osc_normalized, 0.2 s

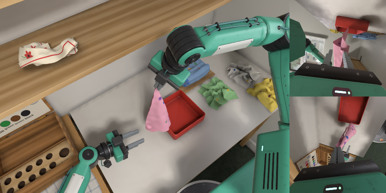R 477 49 419, 31 16 -94, -87 -35 -35, 2. L 462 162 180, -6 -98 -21, 100 -6 0, 35. Base. Camera 134 279 938, 52 -26 -81, -53 -84 -7

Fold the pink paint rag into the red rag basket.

[0.001, 0.000, -0.002, 0.001, -0.005, 0.130, 1.00, -0.003, -0.017, -0.003, 0.000, 0.000, 0.000, 0.36, 0.000, 0.000, 0.000]
